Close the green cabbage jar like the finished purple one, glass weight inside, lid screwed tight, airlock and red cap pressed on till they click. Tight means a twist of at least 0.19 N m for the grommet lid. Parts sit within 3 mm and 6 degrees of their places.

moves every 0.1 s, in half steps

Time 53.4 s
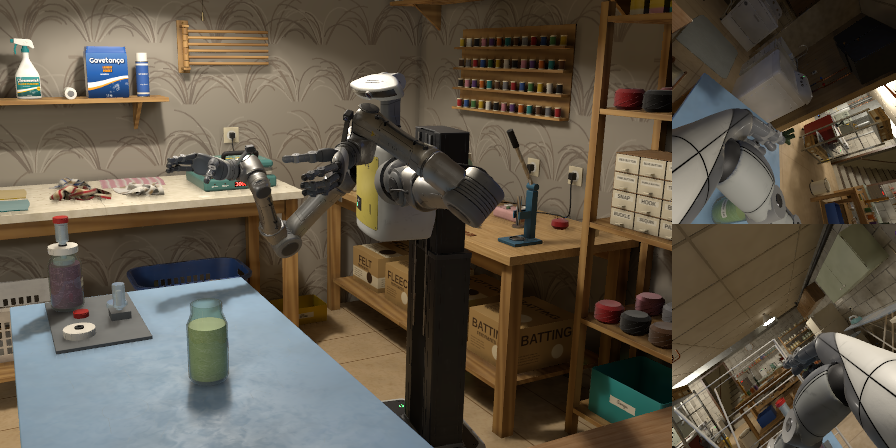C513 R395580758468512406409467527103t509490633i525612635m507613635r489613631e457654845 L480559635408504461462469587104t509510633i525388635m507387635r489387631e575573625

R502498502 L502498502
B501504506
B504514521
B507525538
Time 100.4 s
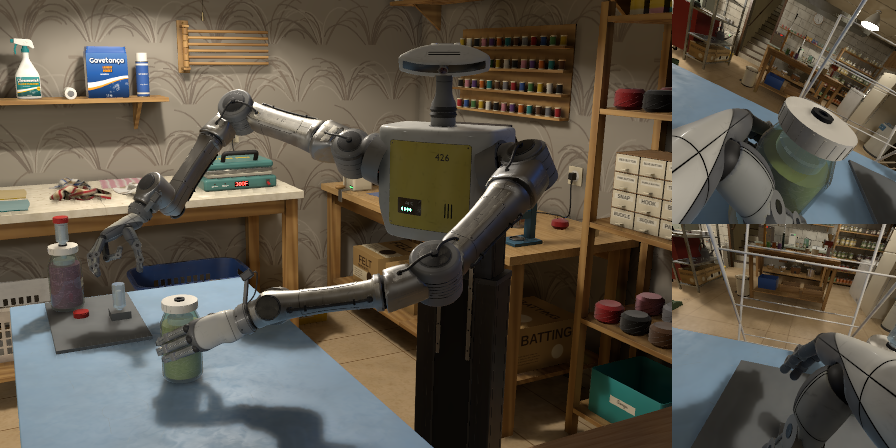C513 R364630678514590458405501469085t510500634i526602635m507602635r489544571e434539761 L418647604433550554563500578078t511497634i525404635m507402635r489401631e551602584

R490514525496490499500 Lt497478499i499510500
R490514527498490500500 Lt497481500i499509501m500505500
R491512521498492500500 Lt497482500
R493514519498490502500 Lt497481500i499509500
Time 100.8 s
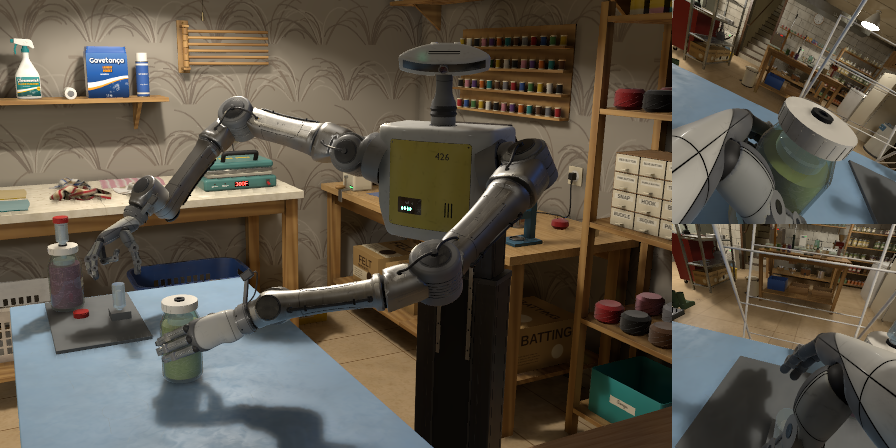C513 R362633683518589458408501462085t510500634i526602635m507602635r489544571e434543763 L418646604432550554563500578078t511497634i525404636m507401636r489402631e551602584

R497522522498488502500 Lt498477499i499511500m500506500
R501518518498490500500 Lt498471498i499513499m500507499r500505500
Lt498472499i499513500
Lt498473498m500508499
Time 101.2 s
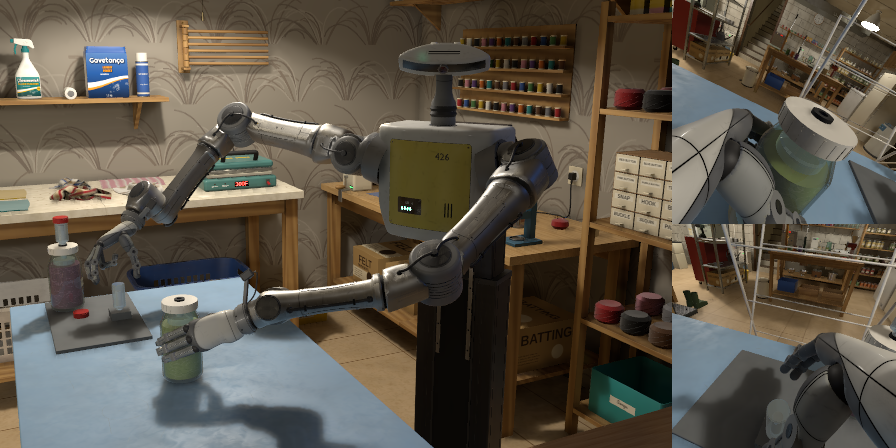C513 R361637686521588458410500456085t510500634i526602635m507602635r489544571e433547763 L418647604432550554563500578078t511497634i525404635m507402635r489402631e551602584

Lt498475499i499512500
Lt498477499m499507500
Lt498478499i499511500
Lt498478499
R506496503 Lt498478499i499510500
Lt498479499
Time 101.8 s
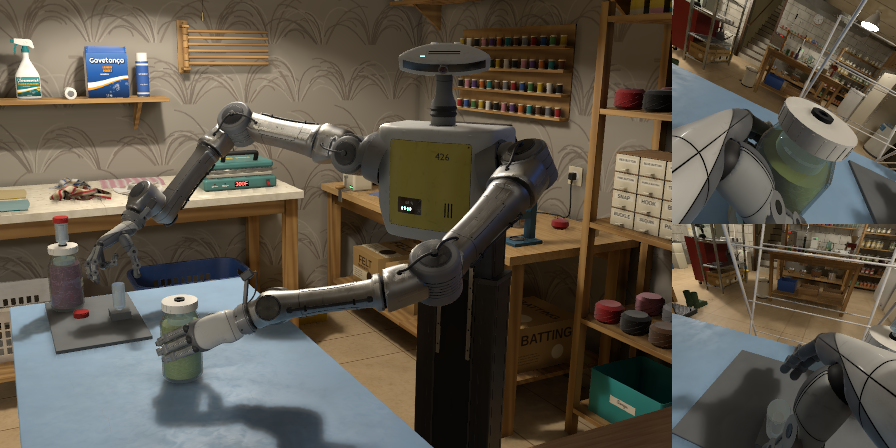C513 R361636686521588458410500456085t510500634i526602635m507602635r489544571e433547763 L418646604432550554563500578078t511497634i525404635m507402636r489402631e551602585

R506498503 Lt498479499m500506500
Lt497479499
Lt497480500i500509500
R506502503t500503500i500498500m500497500 Lt497481500r500504501
R506516503t501506500i500494500m500494500 Lt497481500i500508500
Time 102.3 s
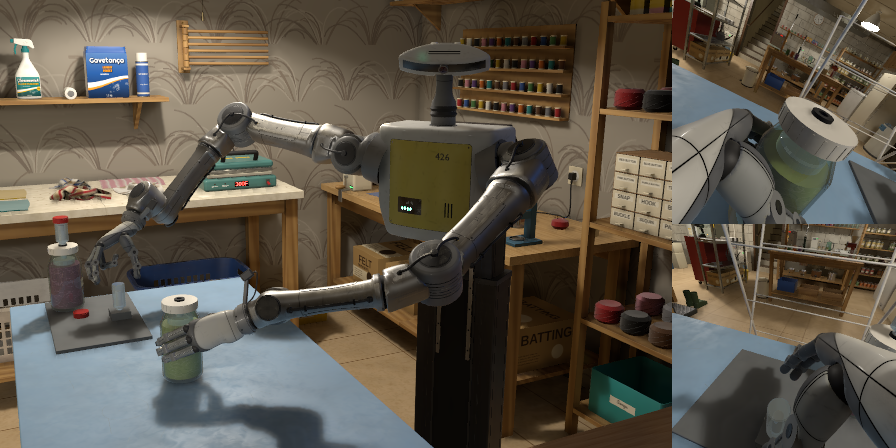C513 R361637686521588458410500456082t511502634i526600635m507600635r489544571e433547764 L418647604432550554563500578078t511497634i525404635m507402636r489402632e551603585

R506530503t501509500i500491500m500491500 Lt497480500i499509500
R506538503t502510500i500490500m500490500 Lt497479499r500503500
R506538501t502511500i500490500m500489500 Lt497479499i499510500
R504534501t502511500i500490500m500489500 Lt498478499
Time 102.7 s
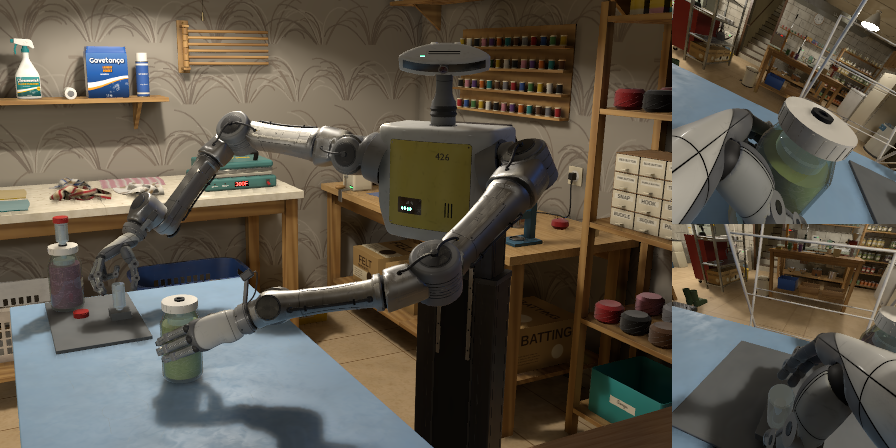C513 R361646686521588458410501456057t513514634i526588636m507587635r489544571e432554764 L418647604432550554563500578078t511497634i525404635m507402636r489401632e551603585

R504526501t502510500i500489500m500489500 Lt497479499r500504500
R504512501t501509500i500489500m500489500 Lt497480499i499509500
Rt501509500i500489500m500489500 Lt497481500
Rt501509500i500489500m500490500 Lt497481500i500508500
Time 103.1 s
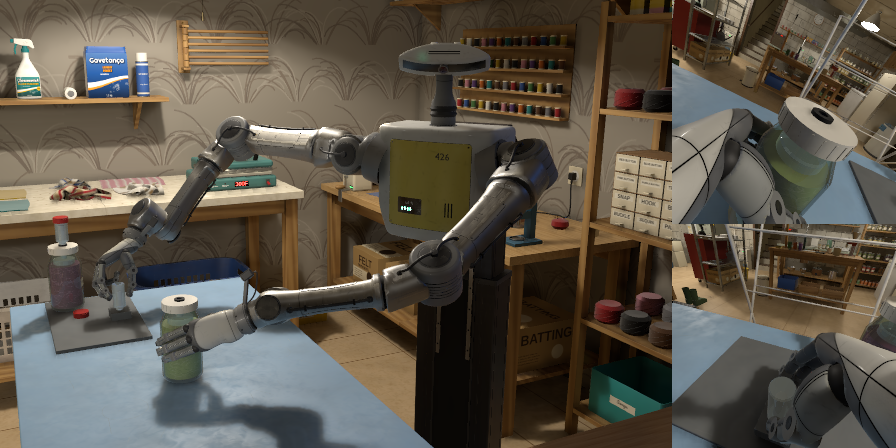C513 R361649686521588458410500456031t515526634i526574636m507573635r489544571e432557763 L418647604432550554562500578078t511497634i525404635m507402636r489402631e551603585

Rt501509501i500494500m500495500 Lt497482500m500505500
Rt500499500i500499500m500499500 Lt497482500
Rt501512496i499494498m500494497r500500498 Lt497481500i499508500
Rt502524491i498488495m499487494r500500497 Lt497481499
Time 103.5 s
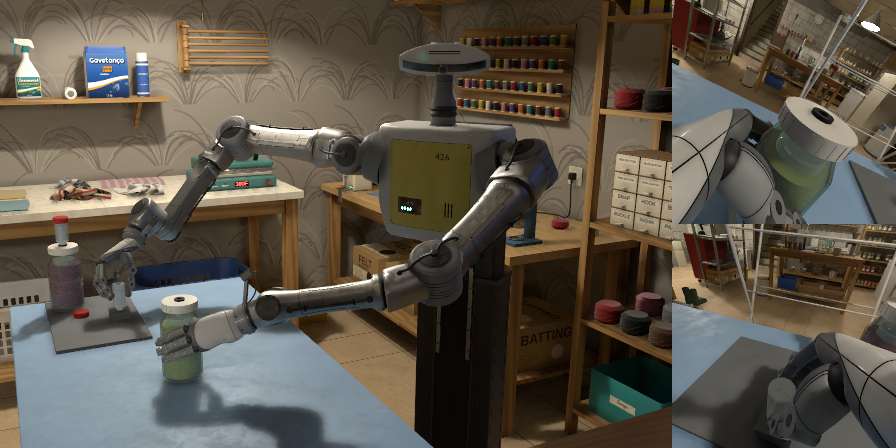C513 R361648686521588458410500456026t515528634i526570636m507571635r489544571e432557764 L418647604432550554562500578078t511497634i525404635m507402636r489402631e551603585

Rt503531488i498485494m499484493r500500497 Lt497480499
Rt503530489i498486495m499485494r500500497 Lt497481499
Rt503530489i498484495m500483493r500500497 Lt497482500
Rt503530489r500500497 Lt497483500i500507500
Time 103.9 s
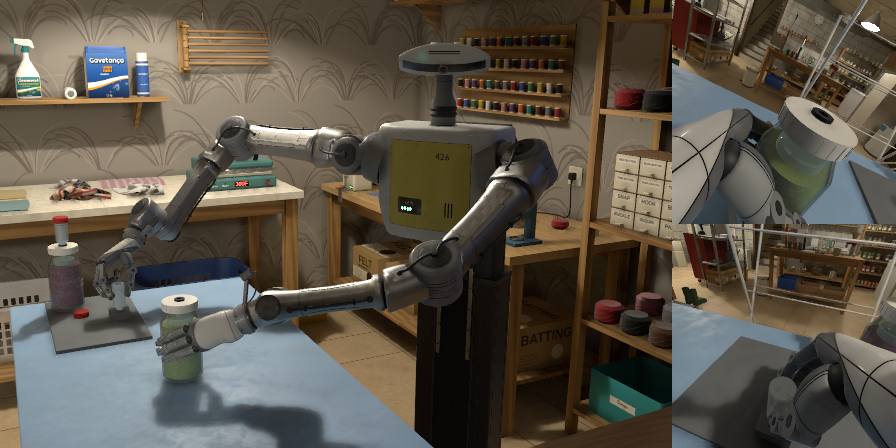C513 R361649686521588458410500456023t515530633i526569635m507570635r489544567e432557764 L418647604432550554562500578078t511497633i525404635m507402636r489402631e551603585

Rt502530489r500501497 Lt497485500i500506500r500503500
R504492503t503531489r500501497 Lt497485500m500504499
R506474503t503531488r500501497 Lt497485500
R511458495500504502500t503531488i497485495r500501497 Lt497486500
